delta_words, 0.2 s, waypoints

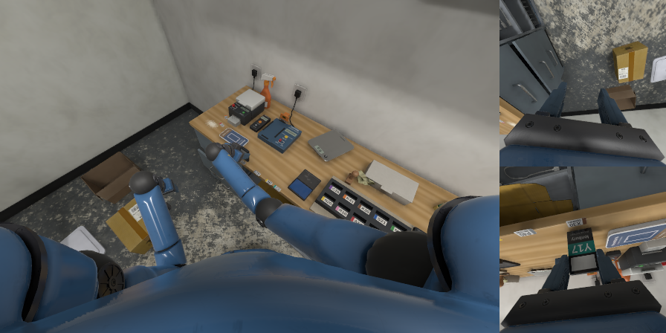R -34 688 524, 47 71 52, -74 0 67, 51. L -362 686 303, -12 95 27, -92 0 -39, 59. Base. Camera 764, 0 84 54, 100 0 0

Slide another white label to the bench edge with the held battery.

R up 10 tipaway 0 close 7 L up 1 near 1 cw 1 B500500500
